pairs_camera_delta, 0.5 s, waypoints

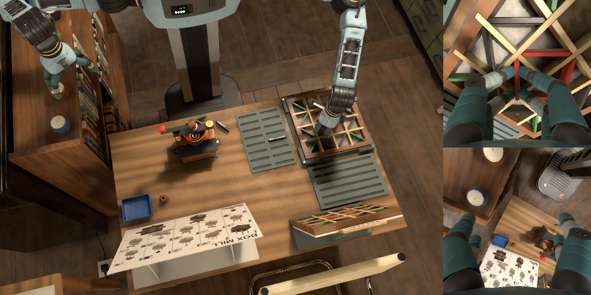R -429 -202 1029, 2 36 93, 73 -64 23, 112, tips 19 -66 131, 19 66 131, -19 66 131, -19 -66 131. L 374 -73 1302, 2 38 93, 55 -78 31, 0, tips 19 7 129, 19 -9 130, -19 -8 131, -19 8 130. Base. Camera 1232, -2 -36 -93

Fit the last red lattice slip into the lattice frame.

R: ring ring_x=+0 ring_y=+0 ring_z=+0 | L: position x=+1 y=+1 z=+1 rotation rx=+0.5 ry=-0.3 rz=+0.1 thumb thumb_x=+0 thumb_y=+2 thumb_z=+0 index index_x=+0 index_y=-2 index_z=+0 middle middle_x=+0 middle_y=-2 middle_z=+0 ring ring_x=+0 ring_y=+2 ring_z=+0 | base forward=+0 left=+0 turn_left=+0.0
